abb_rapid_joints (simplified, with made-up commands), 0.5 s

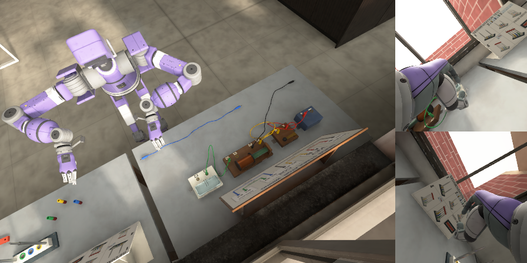R joints 147 84 -114 130 24 -61 52, 547 -364 243, 50 -41 -77, 87 17 47, 13, tips 17 27 107, 17 67 108, 6 43 74, -10 40 66. L joints 114 41 -93 128 15 -78 84, 550 49 155, 47 -3 -88, -86 19 -46, 13, tips 17 -27 107, 17 -67 108, 7 -44 74, -10 -40 66. Torso joints 354. Base. Camera 1081 123 1158, -45 12 -88, 46 88 -12
T_ROB_R: MoveAbsJ [147.4,84.1,-114.4,130.2,24.4,-60.9,52.3], v10, fine, tool0;
T_ROB_R: g_MoveTo 13.3;
T_ROB_R: Set_thumb [17.2,26.9,106.7];
T_ROB_R: Set_index [17.3,67.1,108.0];
T_ROB_R: Set_middle [5.8,43.3,73.7];
T_ROB_R: Set_ring [-9.8,40.2,66.0];
T_ROB_L: MoveAbsJ [113.8,41.1,-93.4,128.3,15.1,-78.4,83.8], v10, fine, tool0;
T_ROB_L: g_MoveTo 13.5;
T_ROB_L: Set_thumb [16.9,-27.0,106.5];
T_ROB_L: Set_index [17.1,-67.2,108.1];
T_ROB_L: Set_middle [6.6,-43.8,73.9];
T_ROB_L: Set_ring [-10.0,-40.4,66.2];
Set_torso [354.4];
Set_base [0.0,0.0,0.0];

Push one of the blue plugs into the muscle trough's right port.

T_ROB_R: g_MoveTo 13.1;
T_ROB_R: Set_thumb [17.1,26.7,106.6];
T_ROB_R: Set_index [17.3,66.2,108.0];
T_ROB_R: Set_middle [5.8,43.4,73.9];
T_ROB_R: Set_ring [-9.8,40.3,65.8];
T_ROB_L: MoveAbsJ [106.9,43.8,-88.7,130.6,22.3,-70.2,96.4], v150, fine, tool0;
T_ROB_L: Set_thumb [17.1,-26.2,106.6];
T_ROB_L: Set_index [17.0,-67.1,108.1];
T_ROB_L: Set_middle [6.6,-44.0,73.4];
T_ROB_L: Set_ring [-10.0,-40.3,65.5];
Set_base [0.0,0.2,0.0];
